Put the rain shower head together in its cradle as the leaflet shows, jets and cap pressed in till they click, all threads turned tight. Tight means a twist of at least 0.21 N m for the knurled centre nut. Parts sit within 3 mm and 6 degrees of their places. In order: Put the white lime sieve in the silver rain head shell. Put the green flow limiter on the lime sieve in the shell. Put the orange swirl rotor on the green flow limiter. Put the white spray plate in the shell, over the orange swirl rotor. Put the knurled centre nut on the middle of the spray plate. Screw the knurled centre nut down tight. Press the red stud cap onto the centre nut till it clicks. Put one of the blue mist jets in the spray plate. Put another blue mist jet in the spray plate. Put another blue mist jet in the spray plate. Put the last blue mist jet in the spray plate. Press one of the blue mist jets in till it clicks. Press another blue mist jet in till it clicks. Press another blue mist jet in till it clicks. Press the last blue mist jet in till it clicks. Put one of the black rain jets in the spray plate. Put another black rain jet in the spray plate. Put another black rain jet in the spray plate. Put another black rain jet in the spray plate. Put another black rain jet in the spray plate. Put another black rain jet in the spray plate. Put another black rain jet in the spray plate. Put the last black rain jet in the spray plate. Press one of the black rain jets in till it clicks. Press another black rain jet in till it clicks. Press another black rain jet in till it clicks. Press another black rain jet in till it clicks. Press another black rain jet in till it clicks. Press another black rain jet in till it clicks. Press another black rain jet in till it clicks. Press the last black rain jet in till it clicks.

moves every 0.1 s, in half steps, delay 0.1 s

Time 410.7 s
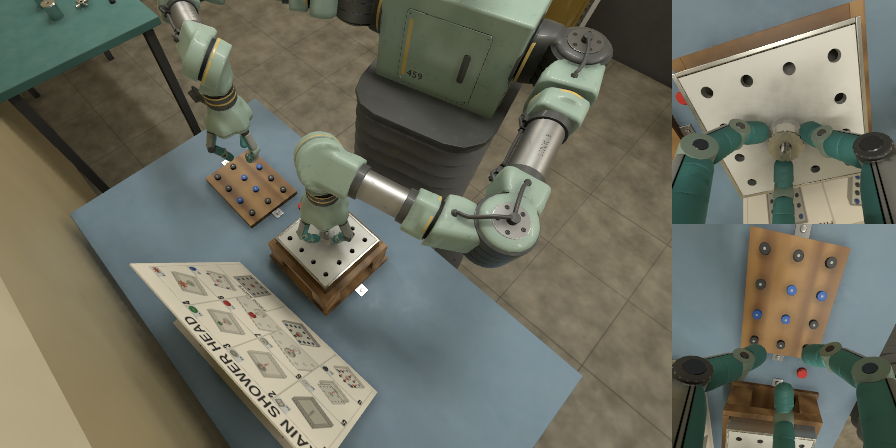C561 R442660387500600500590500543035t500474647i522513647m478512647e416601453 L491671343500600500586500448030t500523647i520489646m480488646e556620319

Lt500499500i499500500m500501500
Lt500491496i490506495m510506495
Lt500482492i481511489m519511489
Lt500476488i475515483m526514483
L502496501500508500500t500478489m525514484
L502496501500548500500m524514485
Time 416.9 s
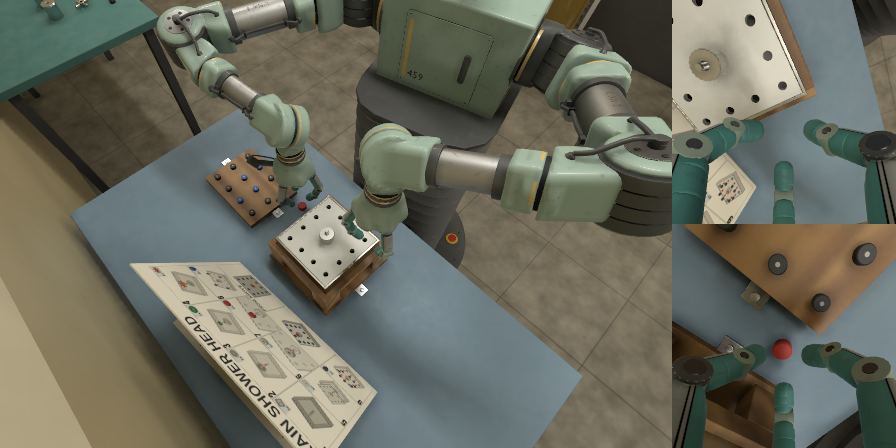C561 R472689378500600500559500581035t500474647i522513647m478512647e421617424 L514658335499600499566501575039t500527646i524486647m476486647e583582314

R502500501500500500500 L659490453500484498500
L659492451500484498500
L657494451500482500500
L657498451500482498500
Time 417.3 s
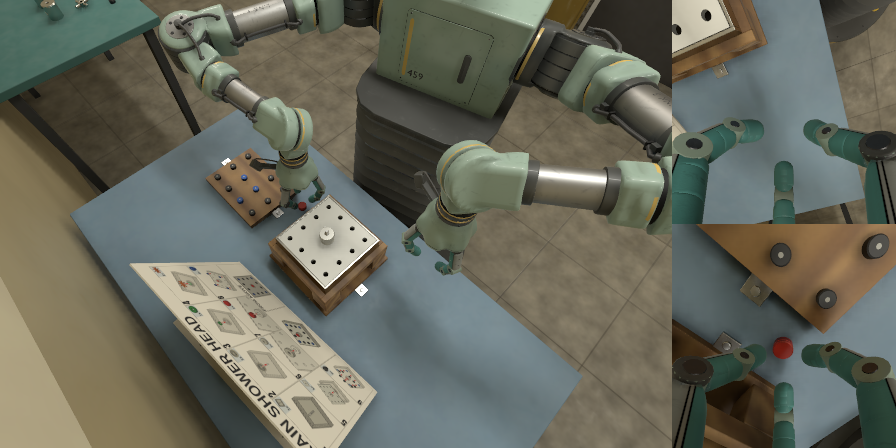C561 R473691378500600500557500582035t500474647i522513647m478512647e421618423 L544657326499600500558501582039t500527646i524486647m476486647e612582314

L657502451500482498500
L649506453500484498500
L634510459500486498500
L607514467500490498500
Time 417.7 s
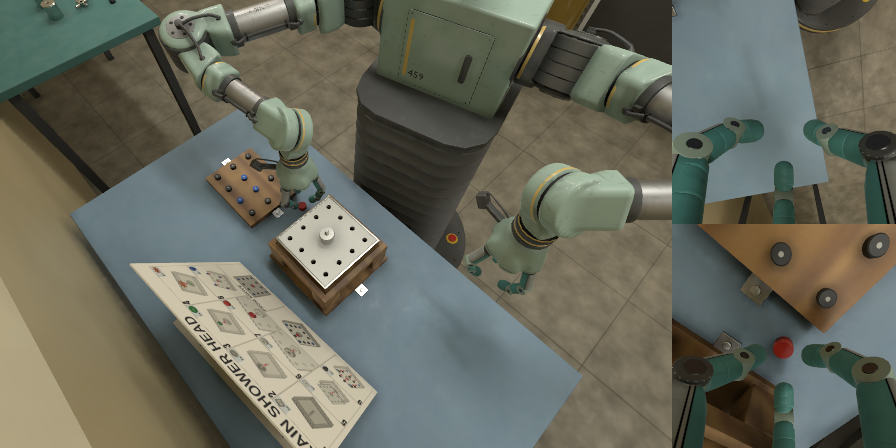C561 R473691378500600500557500582035t500474647i522513647m478512647e421618423 L571657317499600500549500587039t500527646i524486647m476486647e641586321

L577518476500492498500
L544516486
L519510495
hold
